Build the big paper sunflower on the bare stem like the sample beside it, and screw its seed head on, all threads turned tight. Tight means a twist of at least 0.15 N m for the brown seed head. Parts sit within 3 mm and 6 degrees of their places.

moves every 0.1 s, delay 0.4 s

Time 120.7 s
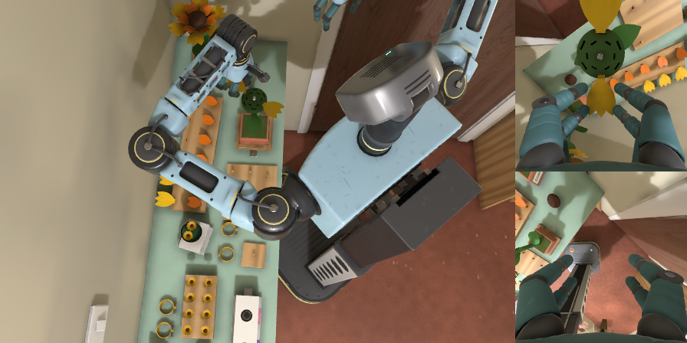C573 R557731426499600501580500560074t519455631i519545631m481545631r481455631e633687419 L492749386495600503443500418034t519525631i519475631m481475631r481525631e452706322

L500503498
L501501498500500500500
hold
hold
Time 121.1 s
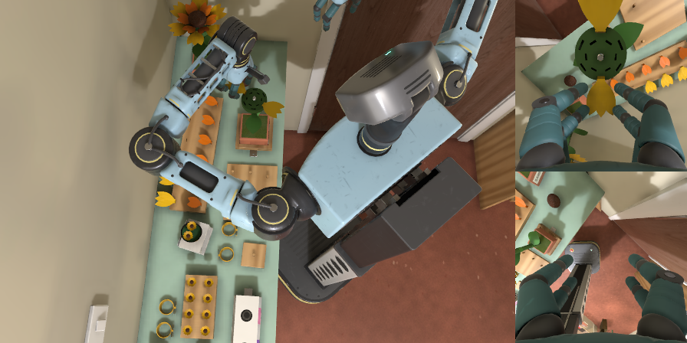C573 R557731426499600501580500560074t519455631i519545631m481545631r481455631e633687419 L492752386496600503442500419034t519525631i519475631m481475631r481525631e451707321

hold
hold
hold
Lm500503499
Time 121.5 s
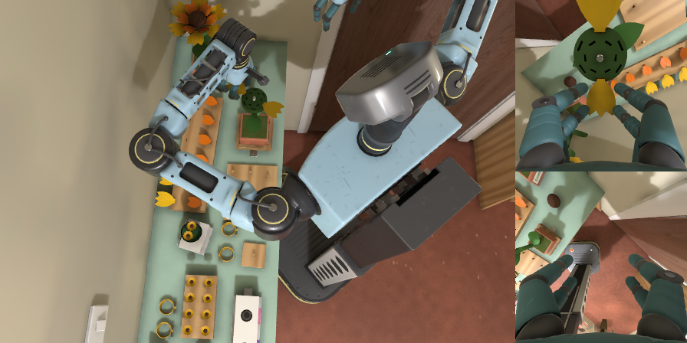C573 R557731426499600501580500560074t519455631i519545631m481545631r481455631e633687419 L492752386496600503442500419034t519525631i519475631m481475631r481525631e451707321

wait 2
Lt500503500i500497500m500499499r500501499
hold
Lm500498499r500502499
Lr500502500
L500495499m500498501
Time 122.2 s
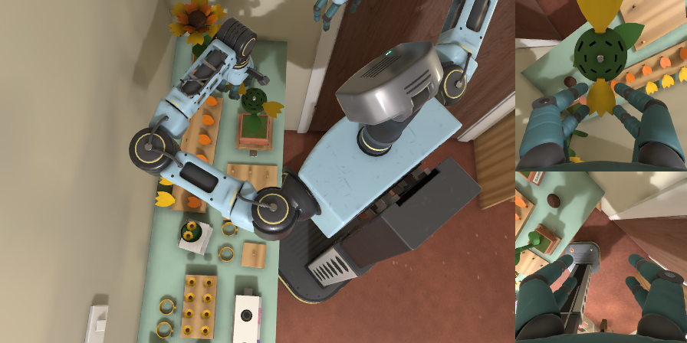C573 R557731426499600501580500560074t519455631i519545631m481545631r481455631e633687419 L492752386496600503442500419035t519525631i519475631m481475631r481525631e451707321

L500486499
L497477499r500501501
L494472499500499500500
L485475500500496500500
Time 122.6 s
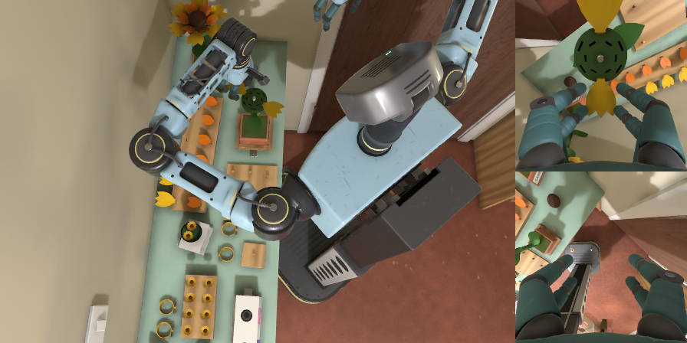C573 R557731426499600501580500560074t519455631i519545631m481545631r481455631e633687419 L492752386496600503442500419040t519528631i519472631m481473630r481527630e451707321

L474483501499492500500e497489493
L461498505499488499500
L450515508499485499500
L445532512500484499500
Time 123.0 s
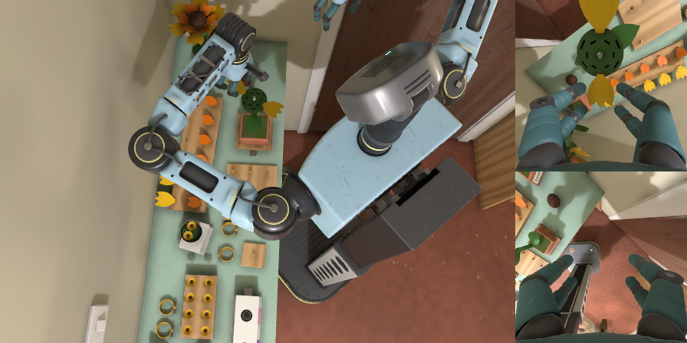C573 R557731426499600501580500560074t519455631i519545631m481545631r481455631e633687419 L491745386496600503442500418040t519528631i519472631m481471631r481528631e451704321

L446547514500484499500
L450558516500485499500
L456566518500486500500
L462571519500487500500
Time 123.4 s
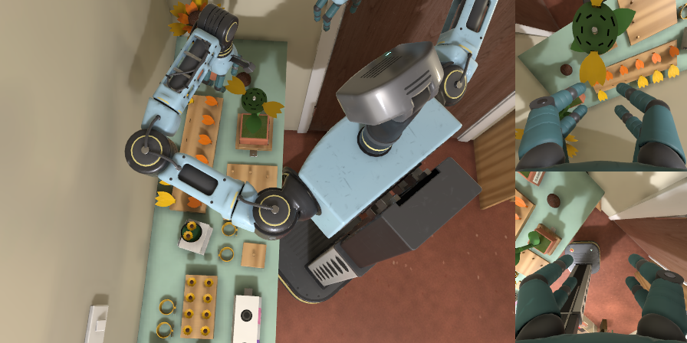C573 R557731426499600501580500560074t519455631i519545631m481545631r481455631e633687419 L478745389497600501454500411040t519528631i519472631m481471631r481528631e450704318

L468574520500487500500e513527517
L473573520501488500500
L476571519501489500500
L479564517501492501500
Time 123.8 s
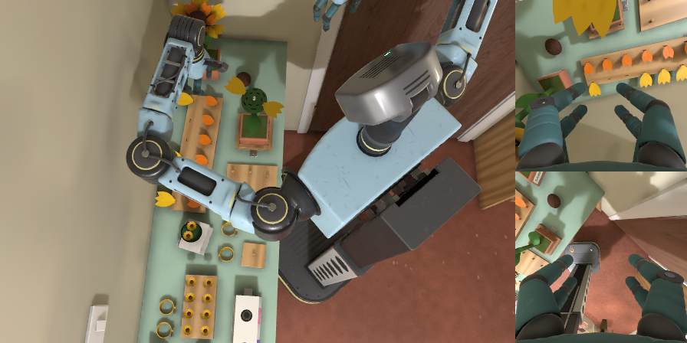C573 R557730426499600501580500560074t519455631i519545631m481545631r481455631e633687419 L462764395499600500469499405040t519528631i519472631m481471631r481528631e451713320

L482555515501495501500
L486541511
L489528508
L492517504
